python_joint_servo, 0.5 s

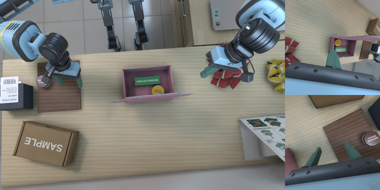R joints 139 60 -95 124 -100 92 -96, 493 -292 93, 39 -14 -91, -35 -94 0, 75. L joints 142 46 -86 80 -64 86 -151, 591 228 226, 20 -44 -87, -22 -89 40, 0. Torso joints 363. Base. Camera 695 -34 860, -12 4 -99, 21 98 2
right.servo_j([2.428, 1.047, -1.657, 2.172, -1.746, 1.601, -1.675])
right.gripper.move(0.075)
left.servo_j([2.476, 0.798, -1.502, 1.398, -1.120, 1.496, -2.635])
left.gripper.move(0.000)
torso.move(0.363)
base.move(0.000, 0.000, 0.000)

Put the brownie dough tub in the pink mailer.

right.servo_j([2.414, 1.424, -1.658, 2.254, -1.803, 1.592, -1.886])
right.gripper.move(0.077)
left.servo_j([2.475, 0.797, -1.504, 1.398, -1.121, 1.497, -2.635])
